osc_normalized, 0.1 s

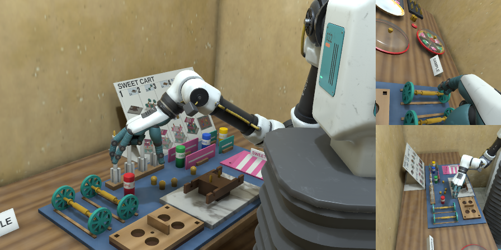R 423 -257 185, 13 2 -99, 96 27 13, 96, tips 15 -12 123, 23 106 124, 6 106 125, -10 40 66, -22 39 60. Base. Camera 298 663 617, 1 -94 -34, -100 -2 3

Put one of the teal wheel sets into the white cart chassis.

[0.035, -0.018, -0.039, -0.022, 0.079, 0.076, -0.70, 0.001, 0.037, 0.003, 0.000, -0.047, 0.003, 0.000, -0.038, 0.000, 0.000, 0.000, 0.000, 0.000, 0.000, 0.000, 0.000, 0.000, 0.000]
